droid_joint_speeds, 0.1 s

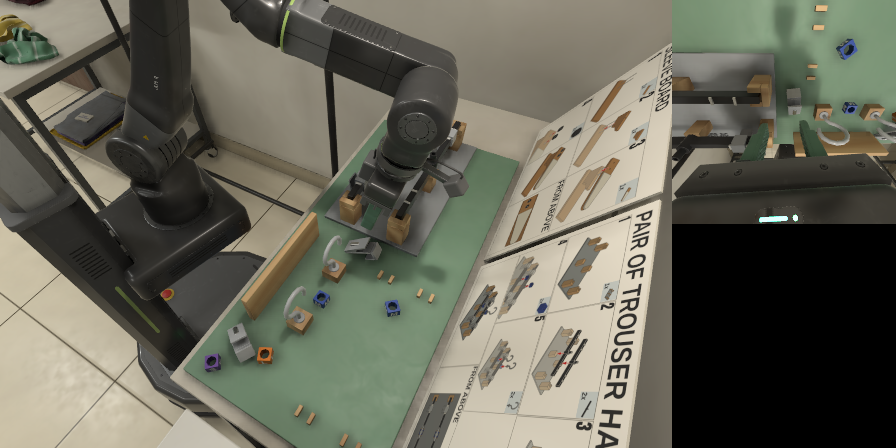R joints 61 37 70 2 88 7, 247 -458 115, -8 24 -97, -93 -36 -1, 44. Torso joints 380. Base. Camera -84 -746 630, 40 48 -78, 72 -69 -5

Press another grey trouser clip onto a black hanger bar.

[0.08, 0.10, 0.12, -0.02, -0.07, -0.13, 0.57, 0.000, 0.000, 0.000, 0.00]
